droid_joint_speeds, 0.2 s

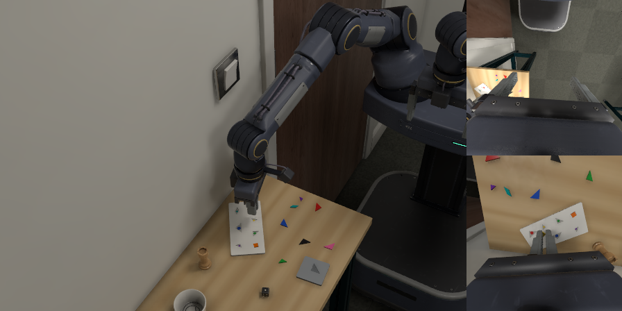R joints -5 61 -31 55 8 65 62, 630 -297 53, 0 0 -100, 97 26 0, 6. L joints -48 22 -13 97 -12 74 40, 376 28 261, 0 0 -100, 0 100 0, 110. Torso joints 496. Camera 1375 204 1133, -57 -42 -71, -53 84 -7

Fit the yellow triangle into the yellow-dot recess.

[0.00, 0.01, -0.01, -0.02, 0.00, 0.02, 0.02, 0.94, 0.00, 0.00, 0.00, 0.00, 0.00, 0.00, 0.00, 0.00, 0.000]
